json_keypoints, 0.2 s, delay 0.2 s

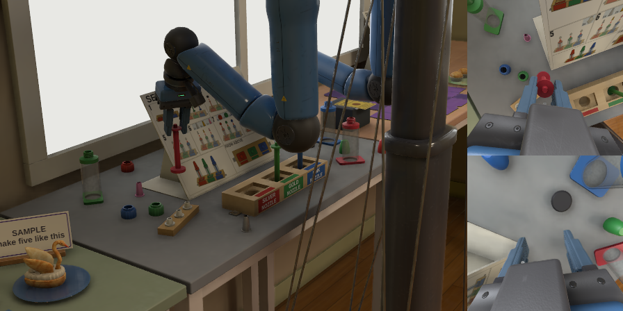R 387 -293 928, 5 -6 -100, -80 -60 -1, 61. L 401 201 1061, 30 -17 -94, -50 -86 -1, 27. Base. Camera -728 1406 1554, 59 -74 -33, -79 -61 -3
{"right": {"points": [380.2, -285.2, 1047.8, 419.0, -268.4, 928.5, 354.2, -316.9, 928.0]}, "left": {"points": [364.8, 221.4, 1173.6, 389.0, 180.8, 1060.8, 412.8, 221.5, 1061.1]}, "base": [0.0, 0.0, 0.000]}

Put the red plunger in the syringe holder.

{"right": {"points": [383.1, -337.9, 1014.5, 427.7, -345.7, 896.2, 350.3, -369.2, 896.3]}, "left": {"points": [272.9, 153.0, 1154.0, 302.3, 122.5, 1041.3, 313.1, 139.5, 1041.3]}, "base": [0.1, 0.1, 0.000]}
